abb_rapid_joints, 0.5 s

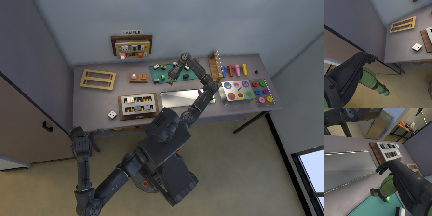R joints 87 80 -73 87 127 -102 -82, 370 -412 110, 0 0 -100, -14 99 0, 56, tips 15 11 124, 24 82 125, 6 82 125, -10 40 66, -22 39 60. L joints 34 116 11 118 117 -84 30, 302 356 306, 0 0 -100, -100 0 0, 96, tips 15 12 123, 21 -106 124, 4 -106 125, -13 -107 122, -28 -104 102. Torso joints 333. Base. Camera -131 301 1377, 26 -35 -90, -63 -77 11
T_ROB_R: MoveAbsJ [87.3,79.7,-72.8,87.0,126.6,-102.1,-81.9], vmax, fine, tool0;
T_ROB_R: g_MoveTo 55.6;
T_ROB_R: Set_thumb [15.0,11.2,124.1];
T_ROB_R: Set_index [24.2,81.5,125.1];
T_ROB_R: Set_middle [6.2,82.1,124.9];
T_ROB_R: Set_ring [-10.1,40.2,65.8];
T_ROB_R: Set_little [-21.7,39.3,59.5];
T_ROB_L: MoveAbsJ [34.4,116.3,10.5,118.2,116.7,-84.0,29.9], vmax, fine, tool0;
T_ROB_L: g_MoveTo 96.0;
T_ROB_L: Set_thumb [15.0,12.0,123.1];
T_ROB_L: Set_index [21.1,-105.7,124.2];
T_ROB_L: Set_middle [4.0,-106.2,125.3];
T_ROB_L: Set_ring [-12.6,-106.9,121.5];
T_ROB_L: Set_little [-28.2,-104.4,102.2];
Set_torso [332.8];
Set_base [0.0,0.0,0.0];

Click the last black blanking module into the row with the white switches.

T_ROB_R: MoveAbsJ [86.4,80.8,-69.7,60.7,119.2,-106.5,-88.6], vmax, fine, tool0;
T_ROB_R: g_MoveTo 55.8;
T_ROB_R: Set_thumb [15.0,11.5,124.1];
T_ROB_R: Set_index [24.1,82.2,125.0];
T_ROB_R: Set_middle [6.9,81.7,124.8];
T_ROB_R: Set_ring [-10.1,40.3,65.1];
T_ROB_R: Set_little [-21.0,39.3,58.8];
Set_base [-0.1,-0.1,0.0];
